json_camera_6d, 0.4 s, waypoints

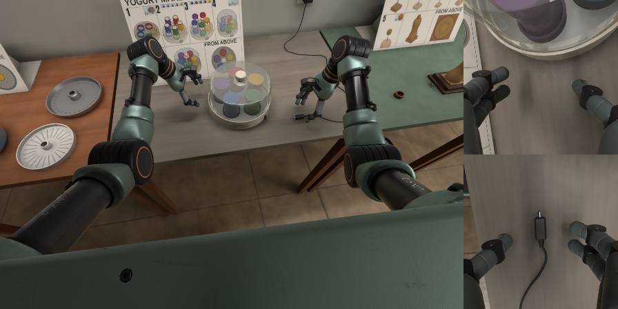R 266 -163 752, -22 49 85, -16 -87 46, 64, tips 0 -41 145, 12 40 147, -12 40 147. L -129 -229 762, 43 18 88, -4 98 -18, 72, tips 0 45 146, 12 -43 147, -12 -44 146. Base. Camera 638, 0 -46 -89
{"right": {"position": [0.266, -0.163, 0.752], "rotation": [-0.961, 0.036, -0.274, -0.164, -0.873, 0.459], "gripper": 0.064, "thumb": [0.000, -0.041, 0.145], "index": [0.012, 0.040, 0.147], "middle": [-0.012, 0.040, 0.147]}, "left": {"position": [-0.129, -0.229, 0.762], "rotation": [0.900, -0.044, -0.434, -0.040, 0.982, -0.182], "gripper": 0.072, "thumb": [0.000, 0.045, 0.146], "index": [0.012, -0.043, 0.147], "middle": [-0.012, -0.044, 0.146]}, "base": [0.000, 0.000, 0.000]}

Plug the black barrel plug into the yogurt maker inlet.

{"right": {"position": [0.264, -0.150, 0.777], "rotation": [-0.961, 0.036, -0.274, -0.164, -0.873, 0.460], "gripper": 0.025, "thumb": [0.000, -0.020, 0.146], "index": [0.012, 0.019, 0.147], "middle": [-0.012, 0.018, 0.147]}, "left": {"position": [-0.130, -0.230, 0.762], "rotation": [0.900, -0.052, -0.433, -0.032, 0.982, -0.185], "gripper": 0.072, "thumb": [0.000, 0.045, 0.146], "index": [0.012, -0.044, 0.147], "middle": [-0.012, -0.044, 0.146]}, "base": [0.000, 0.000, 0.000]}
